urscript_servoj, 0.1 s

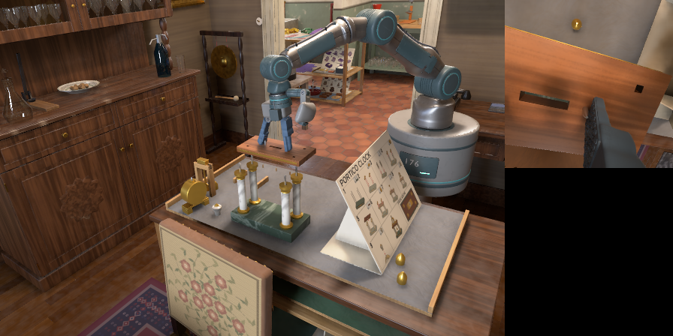R joints 28 50 58 7 76 -29, 657 -299 295, 0 13 -99, 1 99 13, 84. Torso joints 299. Base. Camera 1617 285 796, -71 -54 -45, -58 81 -6
servoj([0.4874, 0.8650, 1.0086, 0.1218, 1.3270, -0.5146])
rq_move(16)
set_torso([0.299])
set_base([0.000, 0.000, 0.0000])

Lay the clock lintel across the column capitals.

servoj([0.4740, 0.9748, 0.8123, 0.1211, 1.4110, -0.4816])
rq_move(43)
set_base([0.000, 0.000, 0.0003])
